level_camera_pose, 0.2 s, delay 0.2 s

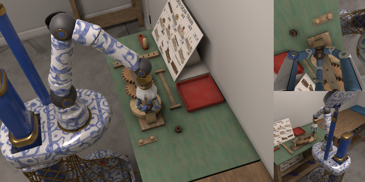R -93 1124 873, 0 100 0, -82 0 57, 26, tips 0 -21 146, 18 11 145, -18 11 145. Base. Camera 2092, -10 75 65, 99 13 0
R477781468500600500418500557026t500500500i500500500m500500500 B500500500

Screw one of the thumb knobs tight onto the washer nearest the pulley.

R477781468500600500465500594011t500511495i485491493m514492493
